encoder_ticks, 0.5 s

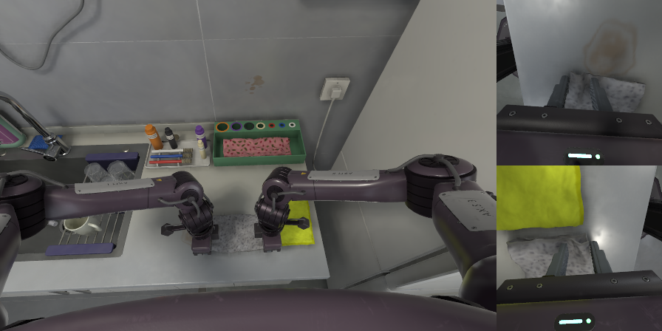R joints 58 25 -102 90 -65 -25 61, 341 -76 17, -8 0 -100, -100 -1 8, 34. L joints 58 31 -103 93 -63 -25 59, 342 113 17, -7 0 -100, 100 0 -7, 33. Torso joints 869. Base. Camera 127 -3 768, 56 -3 -83, -5 -100 0
2702,2334,886,3071,1307,1759,2747,34,2710,2405,875,3108,1331,1764,2717,33,869,0,0,2048

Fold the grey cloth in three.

2704,2323,896,3035,1292,1800,2734,26,2713,2390,884,3072,1312,1803,2704,25,869,0,0,2048
